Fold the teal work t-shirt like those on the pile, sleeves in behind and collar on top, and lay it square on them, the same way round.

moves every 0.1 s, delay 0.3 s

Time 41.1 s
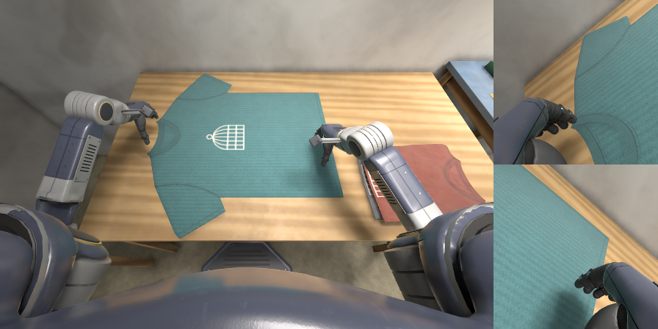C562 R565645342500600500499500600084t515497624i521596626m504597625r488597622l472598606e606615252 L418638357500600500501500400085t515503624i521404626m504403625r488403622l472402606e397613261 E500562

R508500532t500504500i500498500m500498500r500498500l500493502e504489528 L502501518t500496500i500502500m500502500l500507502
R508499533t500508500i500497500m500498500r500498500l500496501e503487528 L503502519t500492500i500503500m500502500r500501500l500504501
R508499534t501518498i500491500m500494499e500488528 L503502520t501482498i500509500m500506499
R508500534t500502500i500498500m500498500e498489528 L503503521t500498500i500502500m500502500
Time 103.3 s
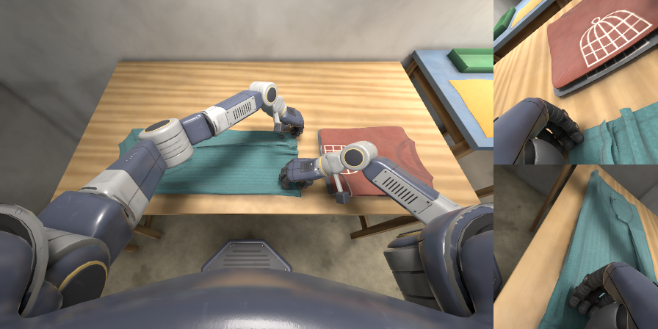C562 R540659312500600500401500516028t515525624i521568625m504568625r488569622l472571609e617601253 L541658363500600500402500482028t515475624i521432625m504432625r487431622l472429609e456596311 E500562

hold
hold
hold
hold
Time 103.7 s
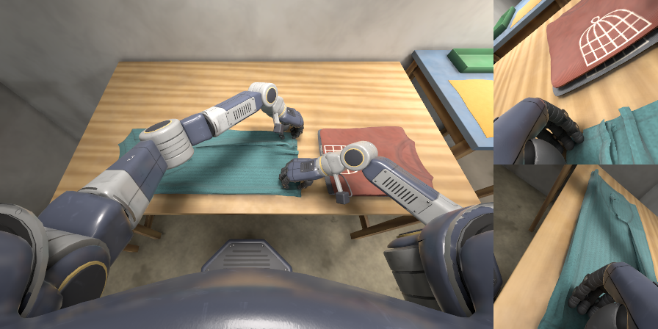C562 R541659312500600500401500516027t515526624i521568625m504568625r488569622l472571609e617601253 L541658363500600500402500482028t515475624i521432625m504432625r487431622l472429609e457597311 E500562

L499500499
R499503500 L499501499
L500502499
R500502499i500501500m500501500
Ri500501501 L499501499
L499501499
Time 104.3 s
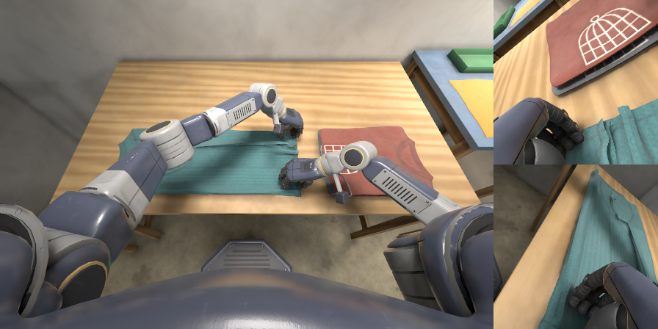C562 R540659312500600500401500516028t515525624i521568625m504568625r488569622l472571609e617601253 L541659363500600500402500482028t515475624i521432625m504432625r487431622l472429609e457597311 E500562

L499502499
R500503500
Rt499499501i501502500
L499502499
hold
Li500499500
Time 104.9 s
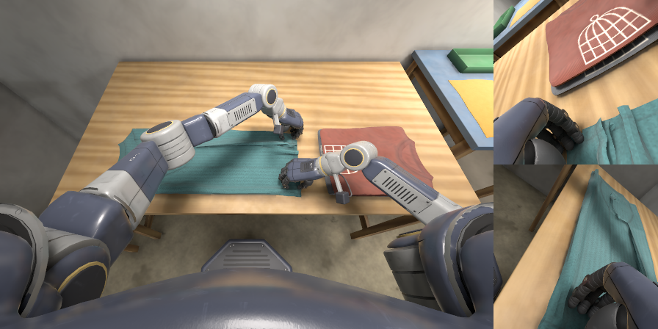C562 R541659312500600500401500516028t515525625i521568626m504568625r488569622l472571609e617601253 L541659363500600500402500482028t515475624i521432625m504432625r487431622l472429609e457597311 E500562

Ri500501500 Lt500500501
hold
Rt499505500i499496500m500497501r500495500l501495500 Lt500496500i500503500m500504500r500505500l500504500
Rt500506499i499495500m500496500 Lt500494500m500505500l500505500
Rt500507499i500494500m500495500r500494500l500495500 Li500504500m500505500r500505500l500505500
R499503499i500494500m500494500r500494500l500495500 L499503499t500494500i500504500m500505500r500505500l500505500
R499502499t500505500i500494500m500495500r500494500l500495500 Lt500493499i500504500m500505500r500505500l500505500
Rt500505500i500493500m500494500r500494500l500495500 L499502499t500493499i500504500m500505500r500506500l500505500
